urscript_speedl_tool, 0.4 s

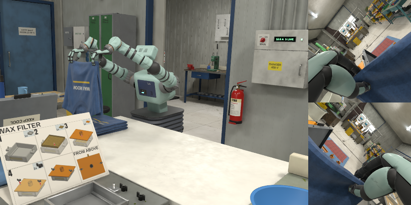R -530 131 1980, -26 92 -29, -61 -39 -68, 4, tips 14 31 104, 19 48 105, 3 49 104. L -354 131 1824, -25 92 -28, 61 38 69, 4, tips 14 -31 104, 17 -48 105, 4 -48 105. Base. Camera 1386, 1 19 98, 100 -3 0

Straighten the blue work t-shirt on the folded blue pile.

speedl(in_tool([0.000, 0.036, 0.014, -0.40, 0.01, -0.01]), a=5) # right
rq_move(255) # right
set_thumb([0.000, 0.000, 0.000]) # right
set_index([0.000, 0.000, 0.000]) # right
set_middle([0.000, 0.000, 0.000]) # right
speedl(in_tool([-0.001, -0.035, 0.014, 0.40, 0.01, -0.01]), a=5) # left
rq_move(255) # left
set_thumb([0.000, 0.000, 0.000]) # left
set_index([0.000, 0.003, 0.000]) # left
set_middle([0.000, 0.000, 0.000]) # left
set_base([0.000, 0.000, 0.000])
